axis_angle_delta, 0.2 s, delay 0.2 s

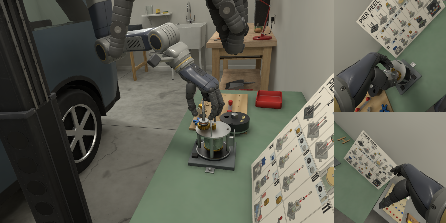R 369 -393 1248, 0 0 -100, 100 0 0, 96, tips 15 -12 123, 21 106 124, 4 106 125, -13 107 122, -28 104 102. L 415 -19 987, 2 -1 -100, -90 44 -2, 35, tips 15 -22 124, 23 -72 125, 6 -72 126, -9 -41 66, -22 -39 59. Base. Camera 389 -649 1288, -11 90 -42, 99 8 -8

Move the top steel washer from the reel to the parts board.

right position: 0.0 0.0 0.0
left position: 0.0 0.0 -0.6; rotation: -0.11 -0.85 0.52 0.1; gripper: 3.5; thumb: 0.0 0.0 0.0; index: 0.0 0.1 0.0; ring: 0.0 0.0 0.0; little: 0.1 0.1 0.0
base: 0.0 0.0 0.0
